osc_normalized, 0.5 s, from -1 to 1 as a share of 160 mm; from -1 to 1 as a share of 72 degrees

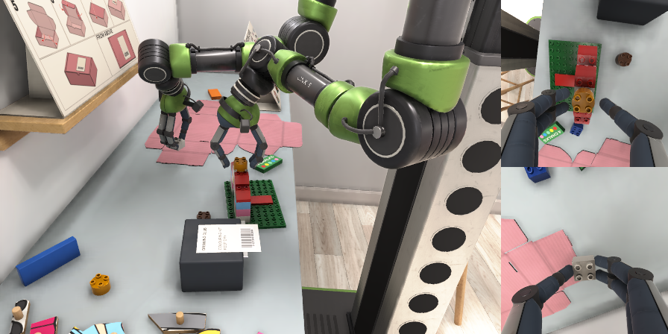R 490 -182 839, 3 1 -100, 37 93 2, 27, tips 0 -23 145, 12 22 146, -12 21 146. L 308 -31 872, -4 2 -100, 99 16 -4, 44, tips 0 31 145, 12 -29 146, -12 -30 147. Base. Camera 254 698 1281, 3 -86 -50, -100 -6 3

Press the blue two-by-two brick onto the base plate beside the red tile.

[0.217, -0.088, 0.079, 0.103, -0.182, -0.467, 0.80, 0.000, 0.000, 0.000, 0.000, 0.000, 0.000, 0.000, 0.000, 0.000, -0.002, 0.003, 0.009, 0.000, 0.000, 0.000, 0.31, 0.000, 0.000, 0.000, 0.000, 0.000, 0.000, 0.000, 0.000, 0.000, 0.000, 0.000, 0.000]
